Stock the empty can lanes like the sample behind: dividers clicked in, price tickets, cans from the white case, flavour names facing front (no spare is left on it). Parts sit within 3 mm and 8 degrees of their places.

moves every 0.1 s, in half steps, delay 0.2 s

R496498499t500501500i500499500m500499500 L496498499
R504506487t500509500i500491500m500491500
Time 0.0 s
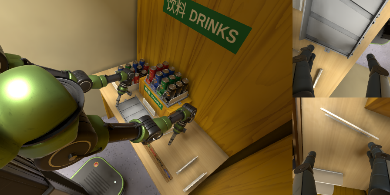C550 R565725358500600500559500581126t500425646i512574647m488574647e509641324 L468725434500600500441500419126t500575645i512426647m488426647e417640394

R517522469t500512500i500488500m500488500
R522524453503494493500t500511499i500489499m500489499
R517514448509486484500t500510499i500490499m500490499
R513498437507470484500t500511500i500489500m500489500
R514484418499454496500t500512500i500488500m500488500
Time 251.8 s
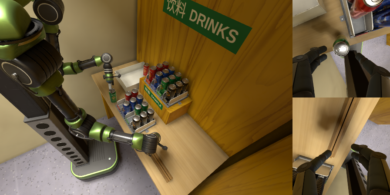C550 R523716331500600499452499412049t500467645i512532646m488533646e431661338 L444703445500600501513501401072t500545645i512456647m488456646e359658440

L494494501507572458500
L492496501513582449500
L492496499521590446500
L492498499530594450500
L494498499537598459500
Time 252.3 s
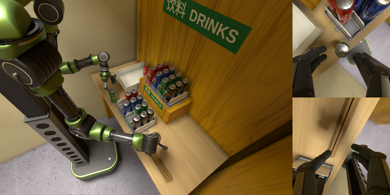C550 R523716331500600499452499412049t500467645i512532646m488533646e431661338 L444700445526597501468509406072t500545646i512456647m488456646e355656438

L496498501545598468500
L496496501550598475500
L496498501554598482500
L498496500557598488500
L498498500558598494500
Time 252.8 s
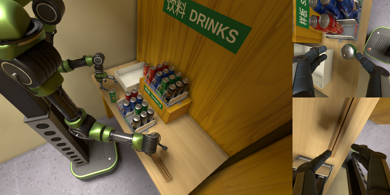C550 R523716331500600499452499412049t500467645i512532646m488533646e431661338 L444700445551586500423546456072t500545646i512456647m488456646e345652440

L498498500559596500500
L498498500560596504500
L500498500558596508500
L500500500557596514500
L502500500552596521500
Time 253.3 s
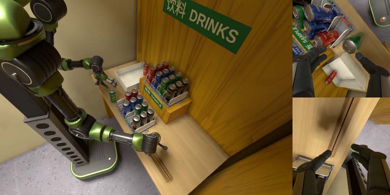C550 R523716331500600499452499412049t500467645i512532646m488533646e431661338 L444699445552585498422549538072t500545646i512456647m488456646e344652452

L502498500548596530500
L502498502540596542500
L502500502533594551500
L504500501524592557500
L504500499518592556500
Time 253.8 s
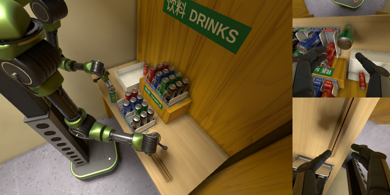C550 R523716331500600499452499412049t500467645i512532646m488533646e431661338 L445700445532595498465514593072t500545646i512456647m488456646e351654459

L502500500513588540500
L498500500508584523500
L496504501504570510500
L494508501500554502500
L496522501500532500500
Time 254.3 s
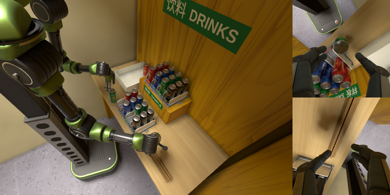C550 R523716331500600499452499412049t500467645i512532646m488533646e431661338 L445700445500600500528500596072t500545646i512456647m488456646e360658456

L498534502
L498530502
hold
hold
L498500498
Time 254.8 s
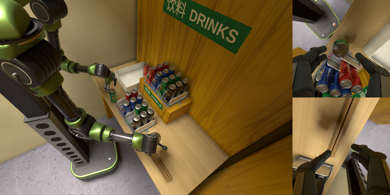C550 R523716331500600499452499412049t500467645i512532646m488533646e431661338 L445705446499600500545500589072t500545646i512456647m488456646e356656457

hold
hold
hold
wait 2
L498518500500498498500t500496500i500505500m500505500
L500538500498494498500
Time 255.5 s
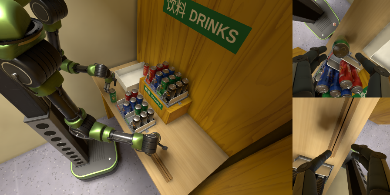C550 R523716331500600499452499412049t500467645i512532646m488533646e431661338 L445705445499600500545500589072t500545646i512456647m488456646e356656457

L498552500t500495500i500505500m500505500
L500552500t500495500i500505500m500505500
L498542500t500495500i500505500m500505500
L498530500t500495500i500505500m500505500
Lt500495500i500505500m500505500
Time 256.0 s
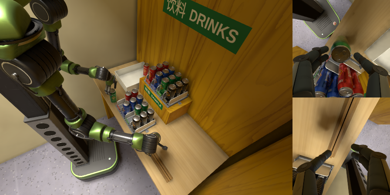C550 R523716331500600499452499412049t500467645i512532646m488533646e431661338 L445713445500600499543501590061t500540646i512461647m488461646e356656457

Lt500495500i500505500m500505500
Lt500498500i500499500m500501500
Lt500492498i500506499m500505499
Lt500484496i500512498m500511498
Lt500478493i500517496m500516496
hold
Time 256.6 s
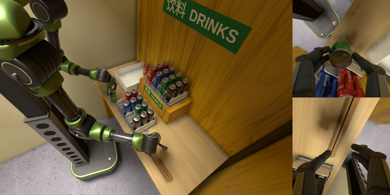C550 R523716331500600499452499412049t500467645i512532646m488533646e431661338 L445717445500600499543501590052t500534646i512465647m488466646e356656457

Li500518496m500517496
Lt500480495m500518496
hold
L498486500
L498458500
L498422500500502500500
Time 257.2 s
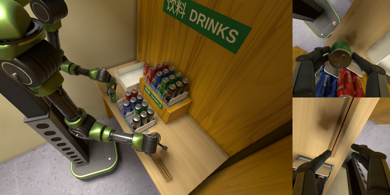C550 R523716331500600499452499412049t500467645i512532646m488533646e431661338 L445717445500600499543501590049t500532645i512466646m488467646e356656457

L498386498500506500500
L498360498500510500500
L498346498500512500500
L500352498500512500500
L502370498500510500500
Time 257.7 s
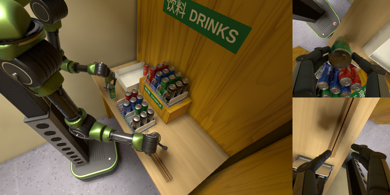C550 R523716331500600499452499412049t500467645i512532646m488533646e431661338 L445700445500600499545501589049t500532645i512466646m488467646e356657457

L508400488500514500500
L520432474502524500500
L536460453502540500500
L557480429500554502500
L575492406500568502500
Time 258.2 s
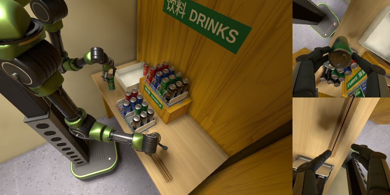C550 R523716331500600499452499412049t500467645i512532646m488533646e431661338 L447675444501600499555500584049t500532645i512466646m488467646e365659454

L592496386500580500500
L600498377500590500500
L605498372498594500500
L602498374498590500500
L595496384496584499500
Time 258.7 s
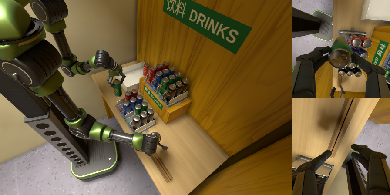C550 R523716331500600499452499412049t500467645i512532646m488533646e431661338 L463673424499600501588500547049t500532645i512466646m488467646e382662449

L578500403496572499500
L560504424496560499500
L542522448498544498500
L525546467
L513576483498510500500
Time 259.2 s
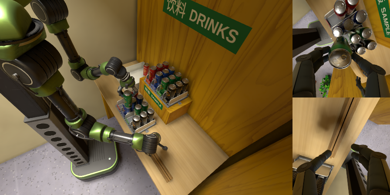C550 R523716331500600499452499412049t500467645i512532646m488533646e431661338 L483673401498600501599502490049t500532645i512466646m488467646e400660439

L503602493
L498616500
L496614503
L496598503
L496578503
